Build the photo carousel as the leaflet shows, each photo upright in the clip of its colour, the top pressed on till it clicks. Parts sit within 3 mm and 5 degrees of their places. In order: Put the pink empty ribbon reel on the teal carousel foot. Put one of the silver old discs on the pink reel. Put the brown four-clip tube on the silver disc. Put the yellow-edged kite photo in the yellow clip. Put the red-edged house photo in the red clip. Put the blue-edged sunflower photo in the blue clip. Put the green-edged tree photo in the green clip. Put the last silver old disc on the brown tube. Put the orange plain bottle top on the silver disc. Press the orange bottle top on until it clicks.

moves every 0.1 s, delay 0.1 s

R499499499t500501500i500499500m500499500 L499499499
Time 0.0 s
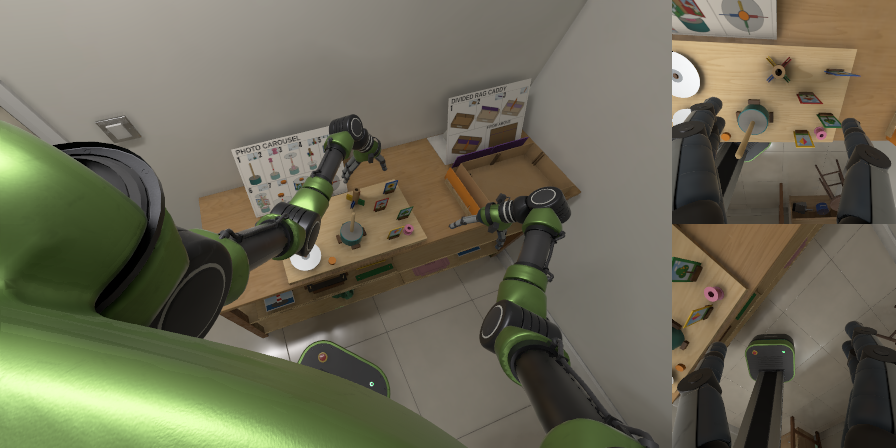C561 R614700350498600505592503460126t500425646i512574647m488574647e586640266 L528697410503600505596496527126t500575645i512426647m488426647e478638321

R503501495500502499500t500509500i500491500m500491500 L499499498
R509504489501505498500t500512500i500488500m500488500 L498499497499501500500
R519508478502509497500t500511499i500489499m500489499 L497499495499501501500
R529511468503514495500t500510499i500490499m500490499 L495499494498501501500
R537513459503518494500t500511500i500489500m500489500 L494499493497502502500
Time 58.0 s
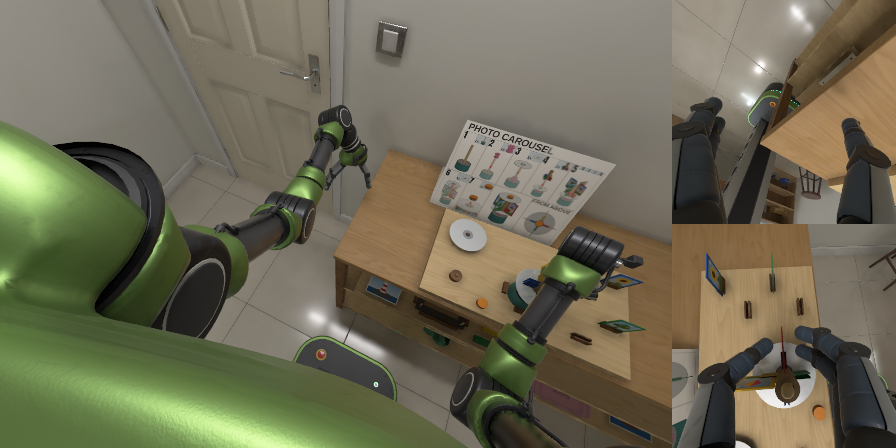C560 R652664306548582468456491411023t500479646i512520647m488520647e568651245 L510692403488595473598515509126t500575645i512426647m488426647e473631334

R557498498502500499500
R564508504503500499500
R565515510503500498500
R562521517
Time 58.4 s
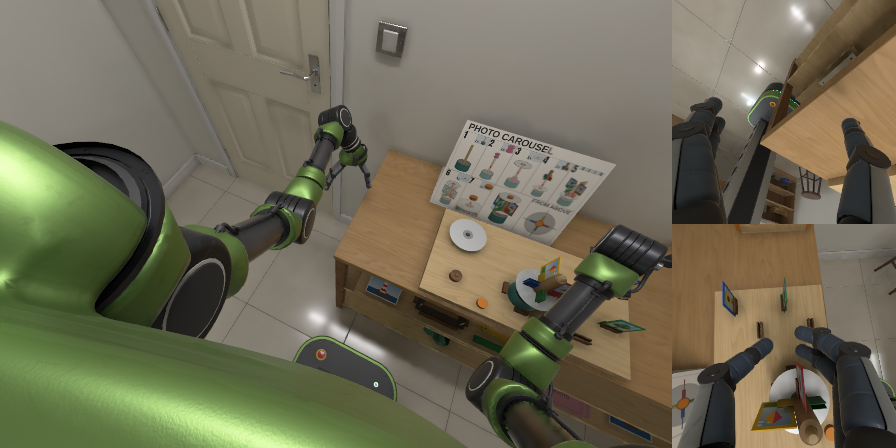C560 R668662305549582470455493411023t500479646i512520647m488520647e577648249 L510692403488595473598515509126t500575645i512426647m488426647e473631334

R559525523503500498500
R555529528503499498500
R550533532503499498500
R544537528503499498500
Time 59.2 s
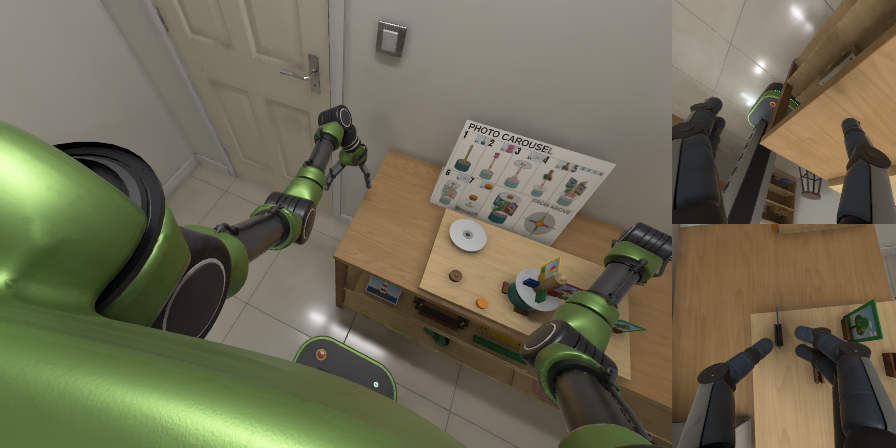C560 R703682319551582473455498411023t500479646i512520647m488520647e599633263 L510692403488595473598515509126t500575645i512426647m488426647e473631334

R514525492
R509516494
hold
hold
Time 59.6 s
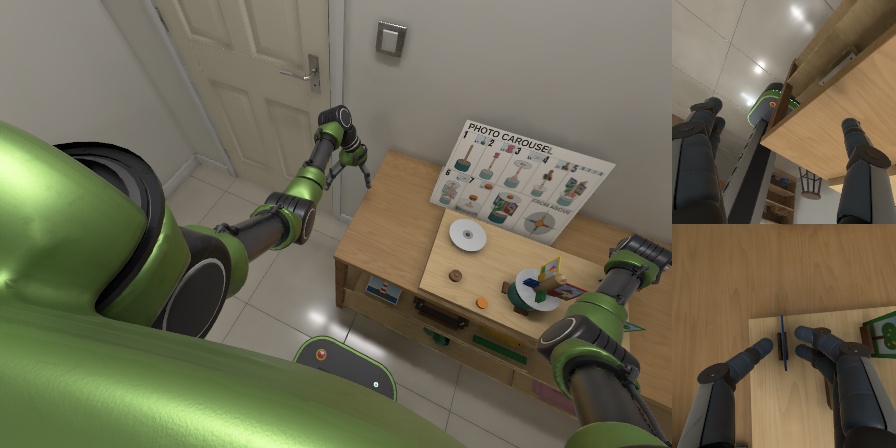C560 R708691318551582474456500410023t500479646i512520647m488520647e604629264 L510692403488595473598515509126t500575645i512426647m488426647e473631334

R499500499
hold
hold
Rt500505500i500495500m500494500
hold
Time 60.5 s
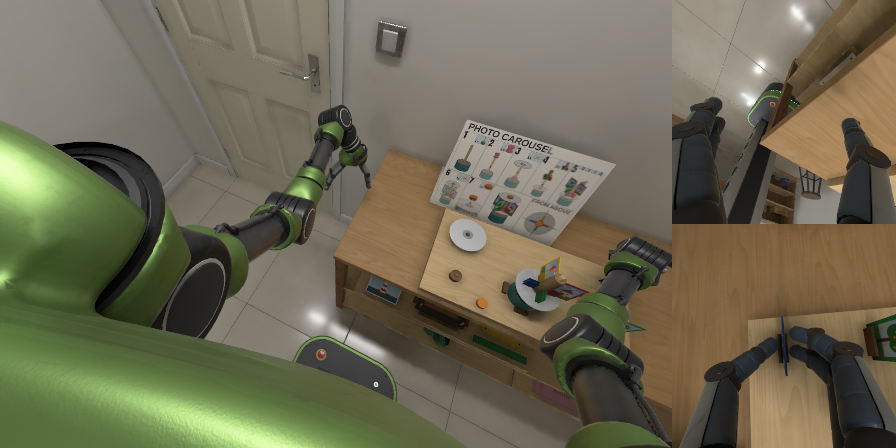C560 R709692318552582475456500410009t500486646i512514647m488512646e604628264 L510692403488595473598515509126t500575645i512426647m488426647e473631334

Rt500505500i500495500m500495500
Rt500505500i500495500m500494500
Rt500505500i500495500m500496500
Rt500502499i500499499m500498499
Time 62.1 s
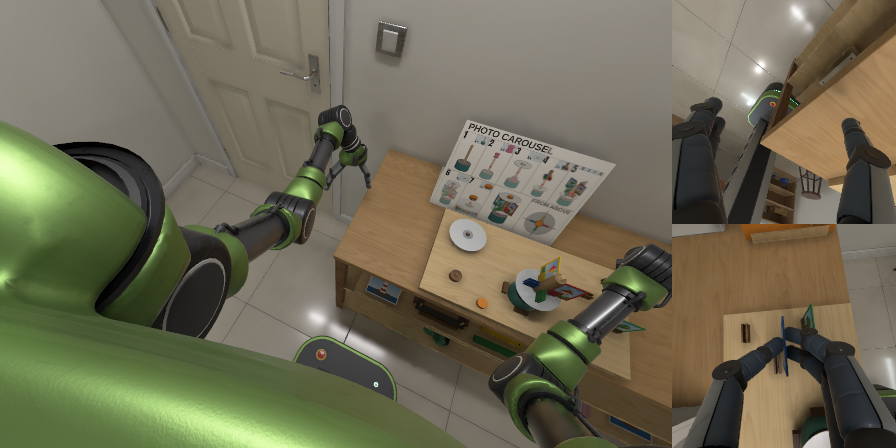C560 R686671302551582474455499411000t500492645i512508646m488507647e585645250 L510692403488595473598515509126t500575645i512426647m488426647e473631334

R437481473
R435482478
R433483483498501501500
R432484490
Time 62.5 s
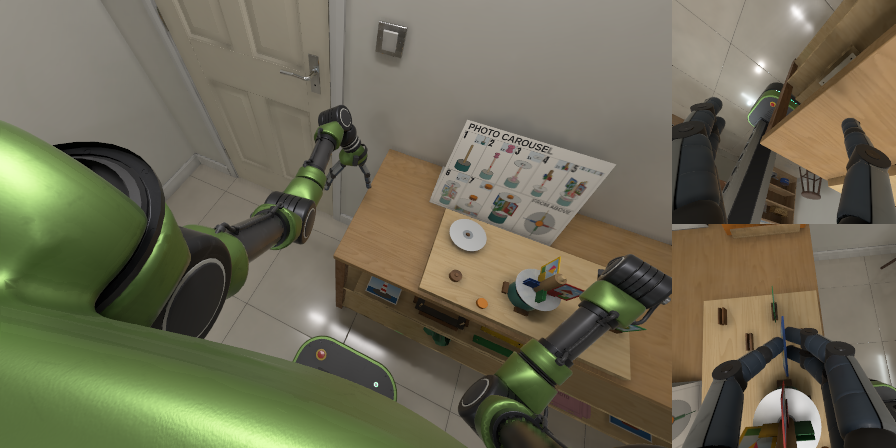C560 R666665293550582472455498411000t500492645i512508646m488507647e571651241 L510692403488595473598515509126t500575645i512426647m488426647e473631334

R432485498498501501500
R432487508498501501500
R435490519498501501500
R440494532498501501500
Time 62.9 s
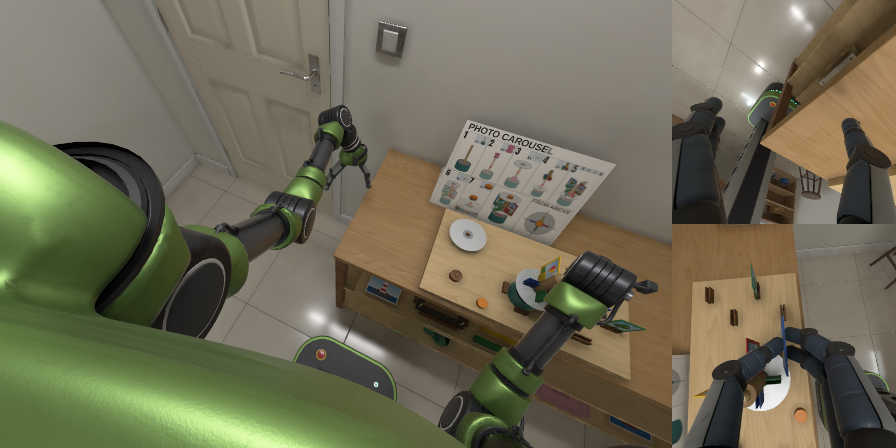C560 R644660293550582470454495411000t500492645i512508646m488507647e561653234 L510692403488595473598515509126t500575645i512426647m488426647e473631334

R450498542498501501500
R464503549
R480507549499501501500
R495510539
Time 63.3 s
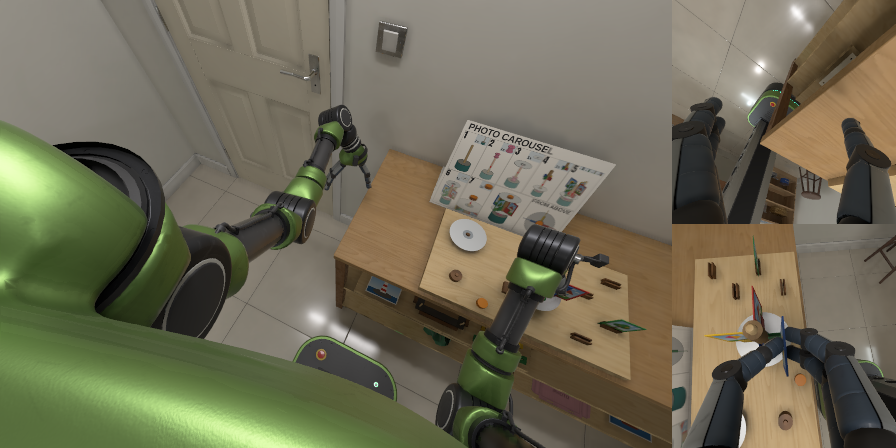C560 R628660307549581468454493412000t500492645i512508646m488507647e560653238 L511692403488595473598515509126t500575645i512426647m488426647e473631334

R503510526
R505507513500500501500
hold
hold
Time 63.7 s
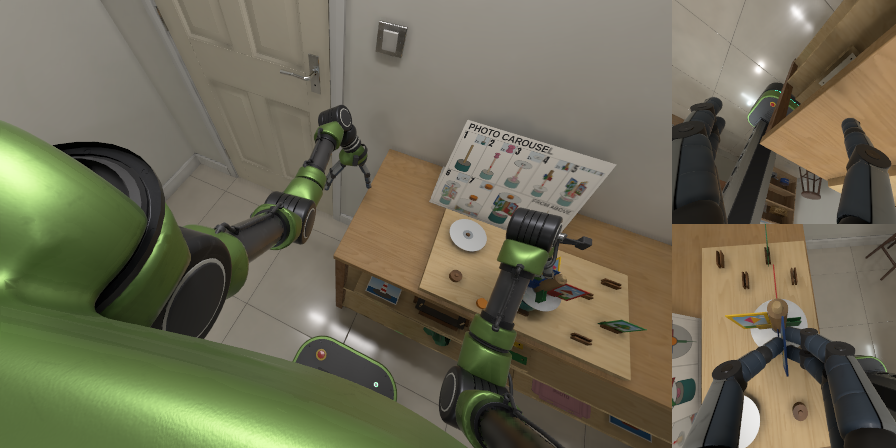C560 R629663316548582467453492412000t500492645i512508646m488507647e562652245 L510692403488595473598515509126t500575645i512426647m488426647e473631334

hold
hold
R502502498499499500500
R504505498499498501500
R504510498499498501500
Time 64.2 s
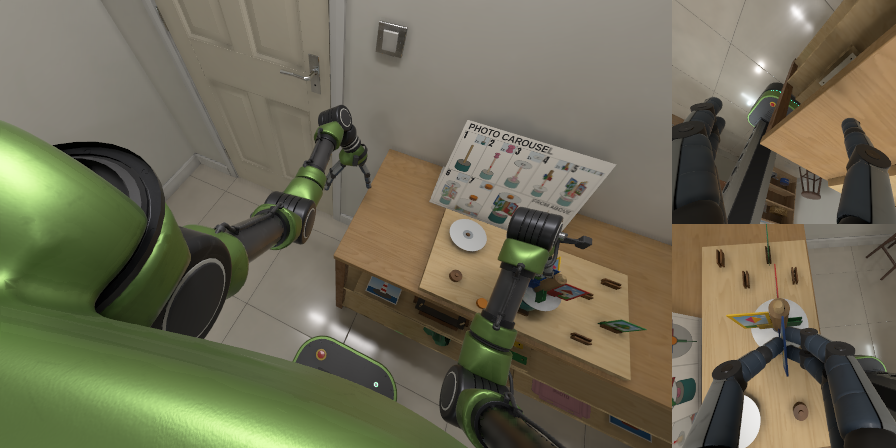C560 R629663316548582467453492412000t500492645i512508646m488507647e562651246 L510692403488595473598515509126t500575645i512426647m488426647e473631334

R502514498
R501516498
R500517498
R500517499
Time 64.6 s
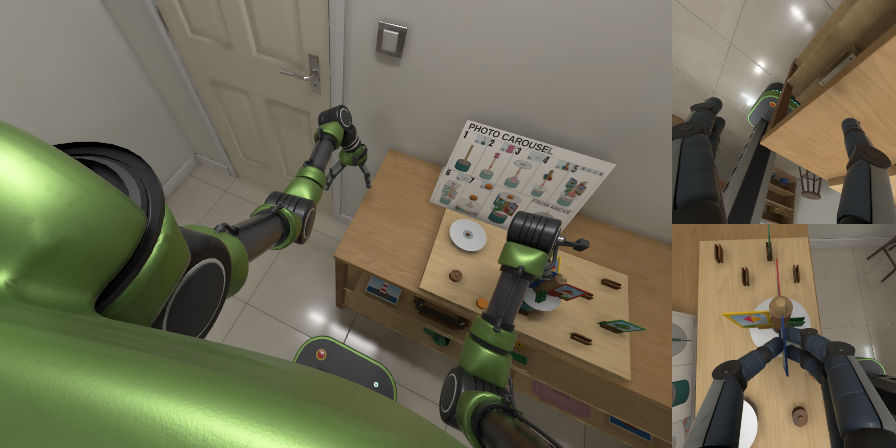C560 R630667316548582467455491411000t500492645i512508646m488507647e562652245 L510692403488595473598515509126t500575645i512426647m488426647e473631334

R500515499500499500500
R500510499
hold
R499501499
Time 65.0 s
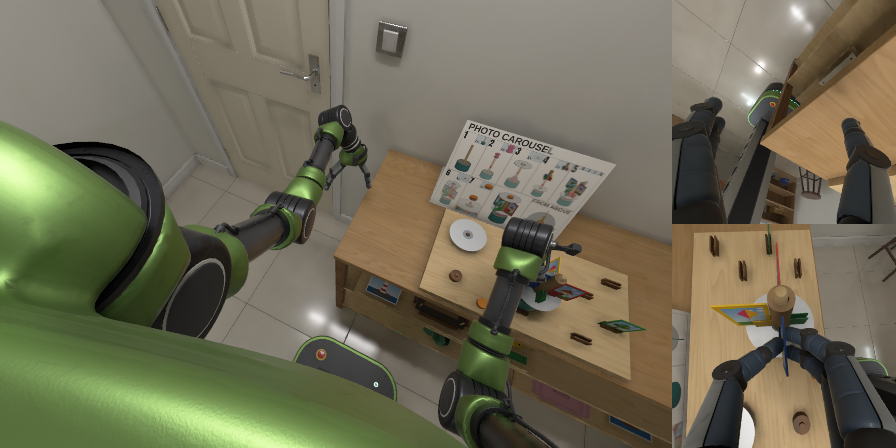C560 R630673316548582467455490411000t500492645i512508646m488507647e561652243 L510692403488595473598515509126t500575645i512426647m488426647e473631334

R499500499
Rt500507497i500494497m500492496
hold
Rt500504499i500497499m500496499
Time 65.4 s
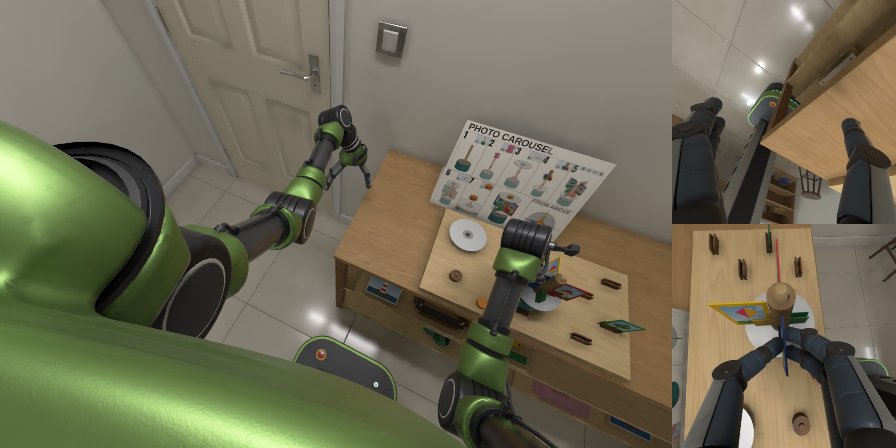C560 R630673316548582468456491411000t500492645i512508646m488506646e561652243 L510692403488595473598515509126t500575645i512426647m488426647e473631334

Rt500501500i500500501m500500501
Rt500499500i500502500m500502500
Rt500497500i500503500m500503500
Rt500496499i500504499m500504499
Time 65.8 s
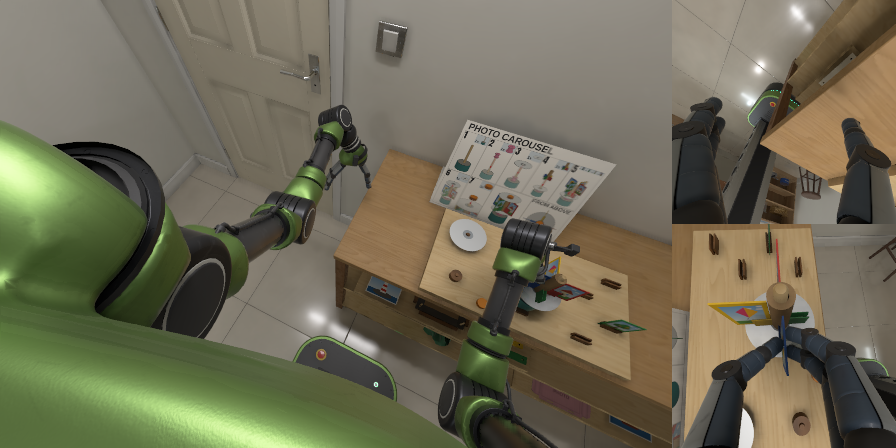C560 R630673316548582468456491411001t500491646i512509647m488508647e561652243 L510692403488595473598515509126t500575645i512426647m488426647e473631334

Rt500492500i500507500m500508500
Rt500490500i500509500m500510500
hold
Rm500505500
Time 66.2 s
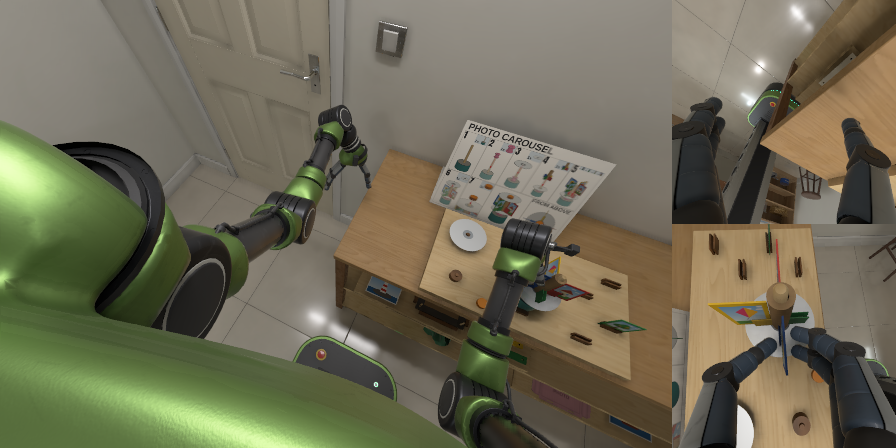C560 R630673316548582468456491411017t500482645i512517646m488516647e561652243 L510692403488595473598515509126t500575645i512426647m488426647e473631334

hold
R500495499
R500486499
R501475499
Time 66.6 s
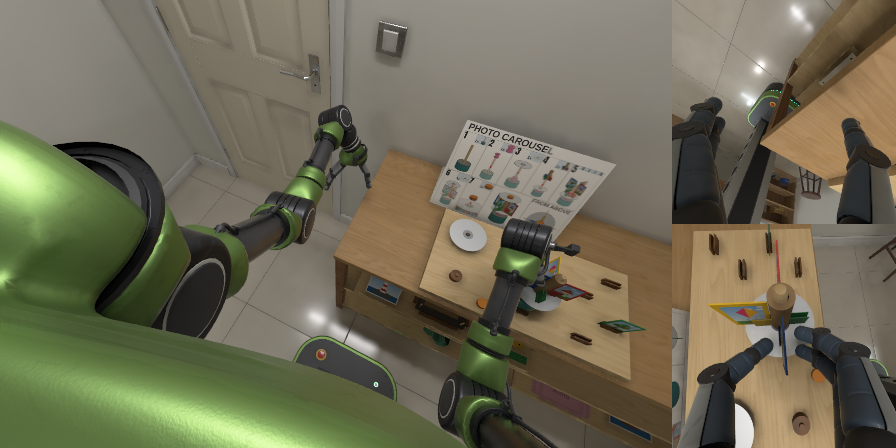C560 R630673316548582468456491411023t500479645i512520647m488520647e561652243 L510692403488595473598515509126t500575645i512426647m488426647e473631334

R502466498
R508463494500500498500
R518465487500500496500
R532472480500500495500
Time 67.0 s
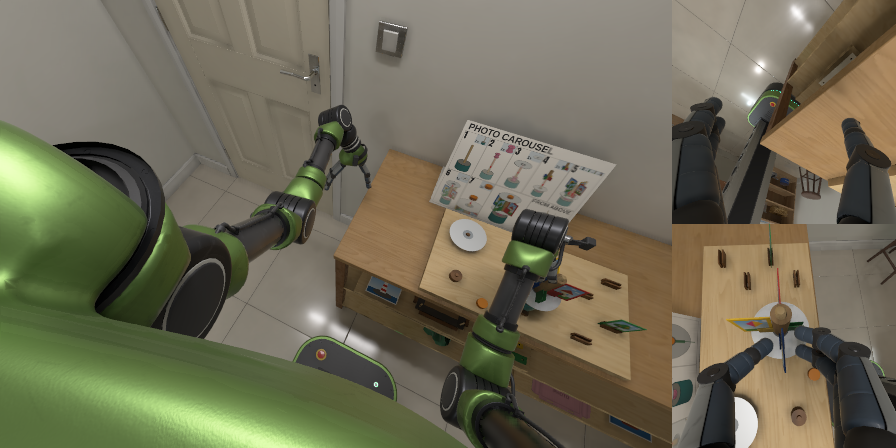C560 R632662315549581468456491411023t500479645i512520647m488520647e563652246 L510692403488595473598515509126t500575645i512426647m488426647e473631334

R545482473500500494500
R554493470500500494500
R558503469500500494500
R559512471500500494500
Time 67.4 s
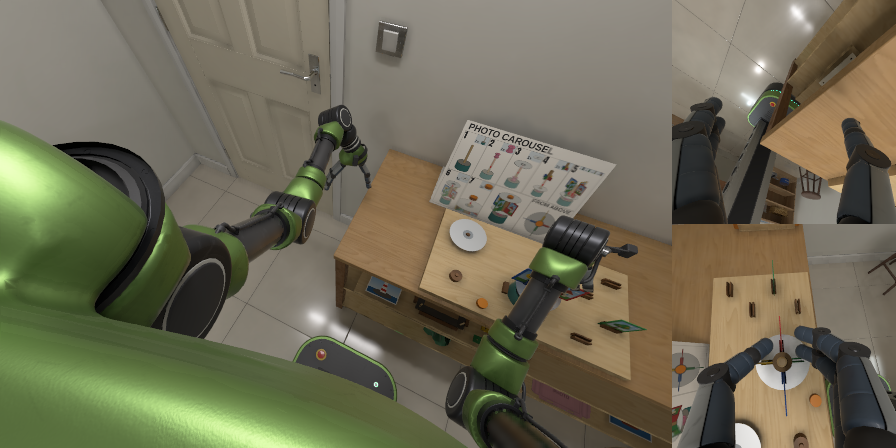C560 R646657307553578468455494411023t500479645i512520647m488520647e565651245 L510692403488595473598515509126t500575645i512426647m488426647e473631334

R559518473500500494500
R557525475500500494500
R555530477500500494500
R552536479501500494500
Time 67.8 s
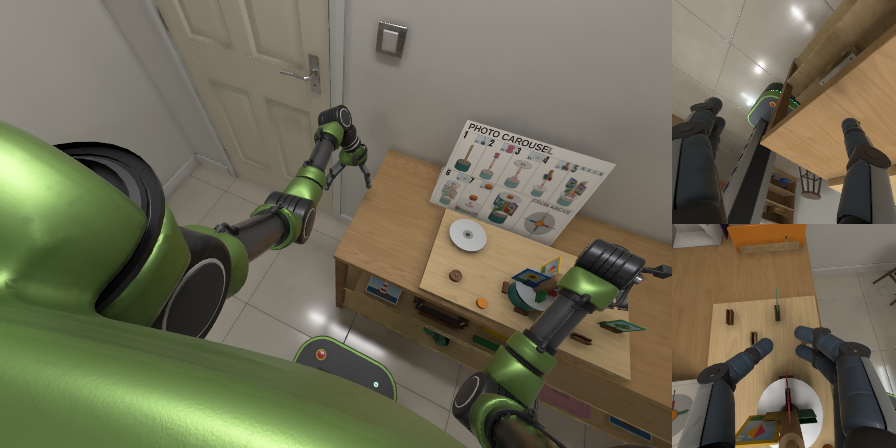C560 R666663298558575467455496411023t500479645i512520647m488520647e569651242 L510692403488595473598515509126t500575645i512426647m488426647e473631334

R550541480501500494500
R545544482
R538544484500499497500
R531541486500499498500
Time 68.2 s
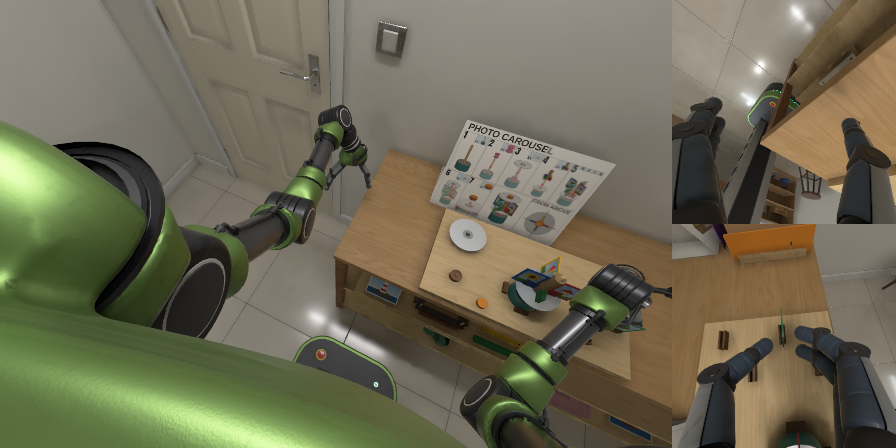C560 R682676292562571467454499411023t500479645i512520647m488520647e572651241 L510692403488595473598515509126t500575645i512426647m488426647e473631334

R525537488
R520531489
R515526491
R510519494
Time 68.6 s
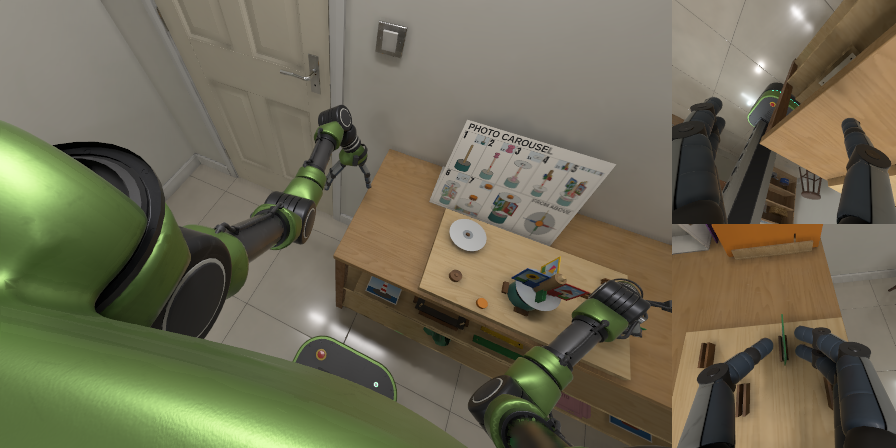C560 R691688288563571468455499411023t500479645i512520647m488520647e575650241 L510692403488595473598515509126t500575645i512426647m488426647e473631334

R506510496
hold
hold
hold
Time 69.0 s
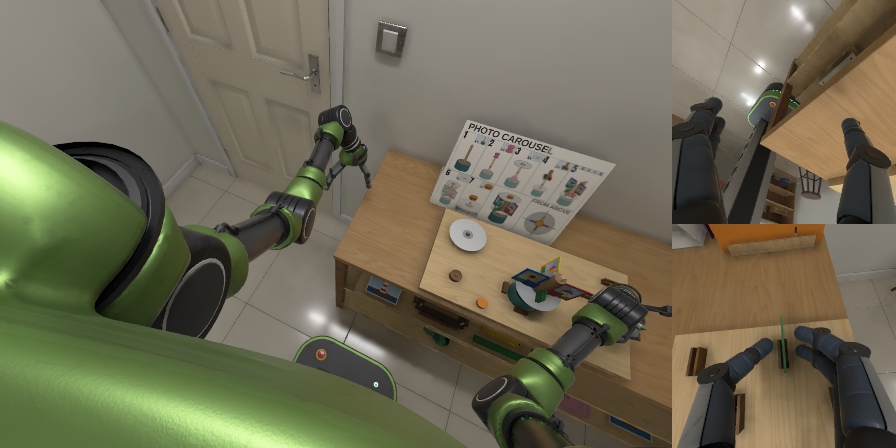C560 R693692286563571468455500411023t500479645i512520647m488520647e577650241 L510692403488595473598515509126t500575645i512426647m488426647e473631334

Rt500504500i500496500m500496500
Ri500495500m500495500
Rt500505500i500495500m500495500
Rt500505500i500495500m500495500
Rt500505500i500495500m500495500
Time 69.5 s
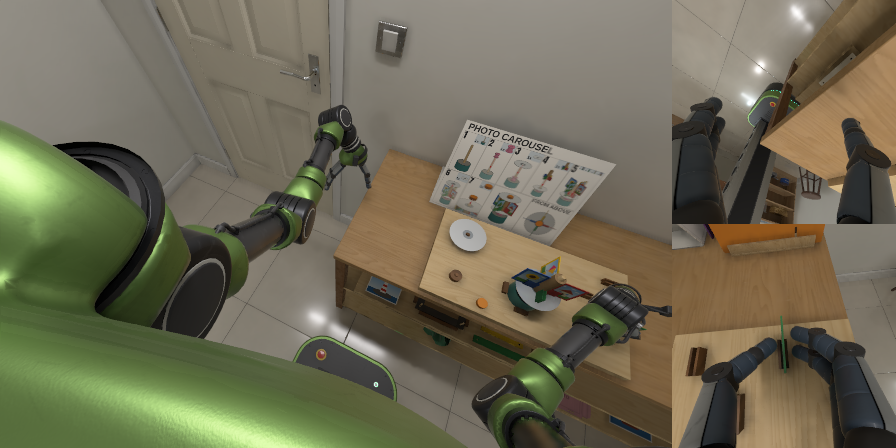C560 R693692286563571468455500411014t500484645i512515647m488515647e577650241 L510692403488595473598515509126t500575645i512426647m488426647e473631334

Rt500505500i500495500m500495500
Rt500505500i500495500m500495500
Rt500505500i500495500m500495500
Rt500505500i500495500m500494500
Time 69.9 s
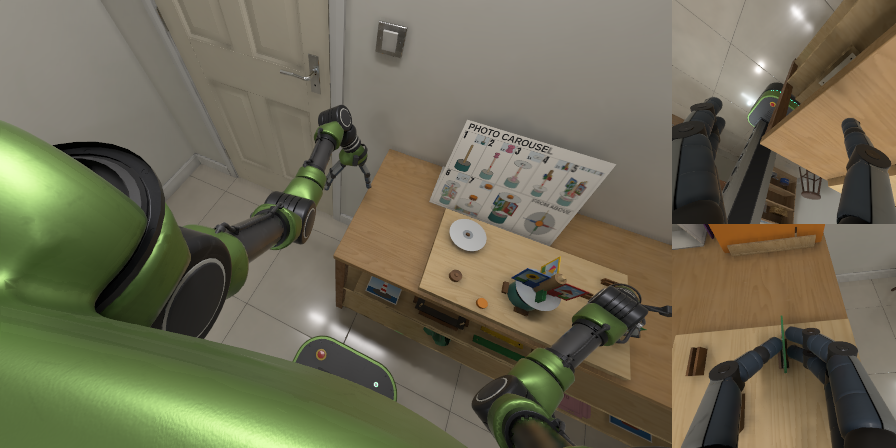C560 R693692286563571468455500411002t500490645i512509647m488509647e577650241 L510692403488595473598515509126t500575645i512426647m488426647e473631334

Rt500501499i500499499m500499499
Rt500503498i500497498m500498498
Rt500507496i500495497m500496497
Rt500508496i500494497m500495497
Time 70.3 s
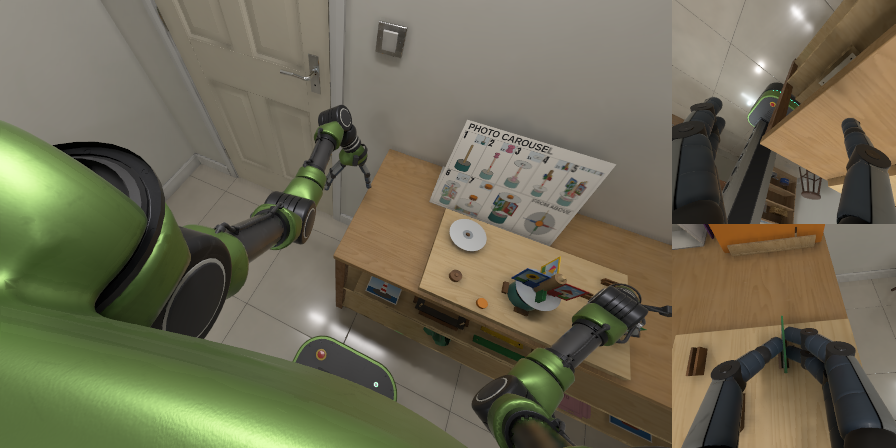C560 R693692286563571468455500411000t500491645i512508646m488507646e577650241 L510692403488595473598515509126t500575645i512426647m488426647e473631334

Rt500507497m500495498
R499498500
R499491500
R499483499
R497477499500498500500
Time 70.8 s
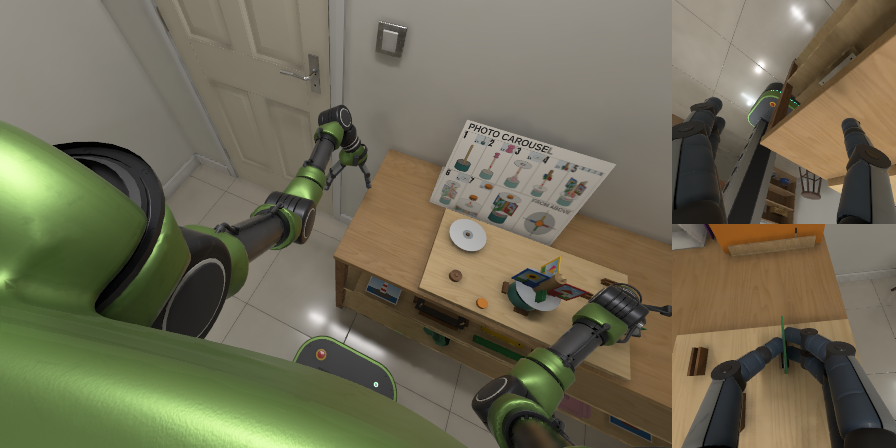C560 R693691287563571468455500411000t500492644i512507646m488507646e577650241 L510692403488595473598515509126t500575645i512426647m488426647e473631334

R495476499500496500500
R491478499500491500500
R486479498500487499500
R481481498499482499500
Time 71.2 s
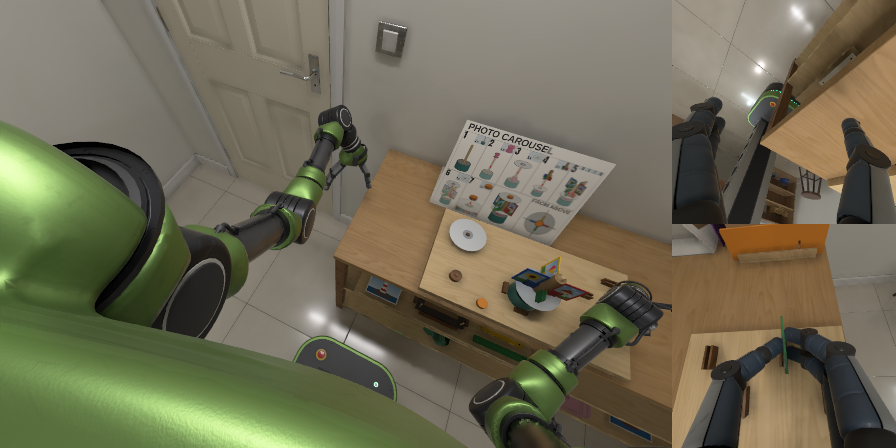C560 R691684287565571472460500408000t500492644i512507646m488507646e576650240 L510692403488595473598515509126t500575645i512426647m488426647e473631334

R476481498499479499500
R473482499499477500500
R469482499499476500500
R466481500499475500500
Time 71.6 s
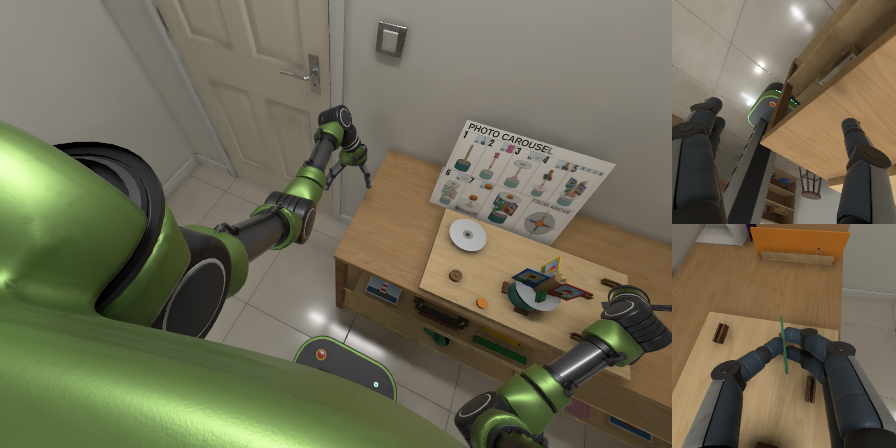C560 R684678287570570487483499401000t500492644i512507646m488507646e568652235 L510692403488595473598515509126t500575645i512426647m488426647e473631334

R464481500499475499500
R462482501499476499500
R461483501499476499500
R460484502499476500500
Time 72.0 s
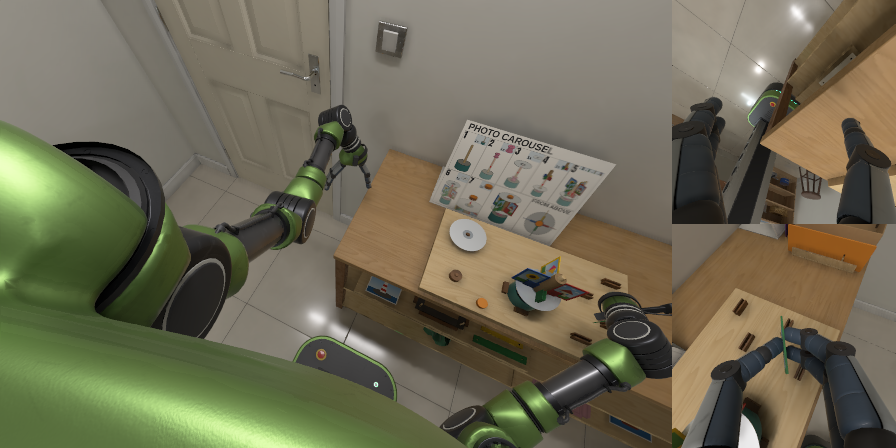C560 R672672288572569506511497401000t500492644i512507646m488507646e560654229 L510692403488595473598515509126t500575645i512426647m488426647e473631334

R460485502499476500500
R460486503499476500500
R460487503499476500500
R461488504499476500500
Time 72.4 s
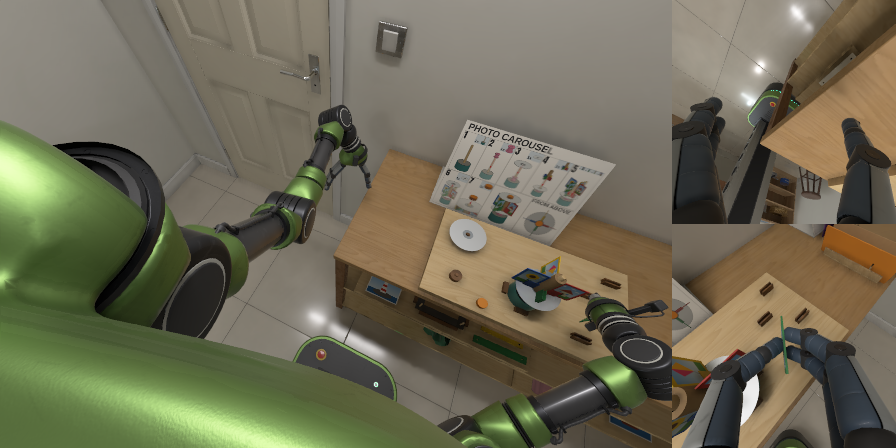C560 R659667289568569524538496407000t500492644i512507646m488507646e553654226 L510692403488595473598515509126t500575645i512426647m488426647e473631335

R462488504499476500500
R464490505499476500500
R467492506499476500500
R470493507499476500500
